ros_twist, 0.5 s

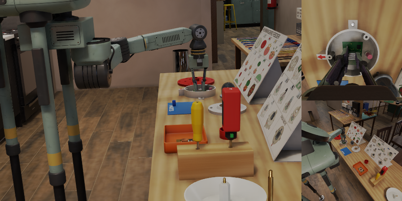R 604 487 832, 0 1 -100, 100 1 0, 19. Base. Camera 491 -1420 1291, -5 96 -26, 100 4 -6

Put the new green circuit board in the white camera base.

twist: {linear: {x: 0.000, y: 0.000, z: 0.005}, angular: {x: 0.00, y: 0.00, z: 0.00}}
gripper: {position: 0.032}
cmd_vel: {linear: {x: 0.000, y: 0.000}, angular: {z: 0.000}}
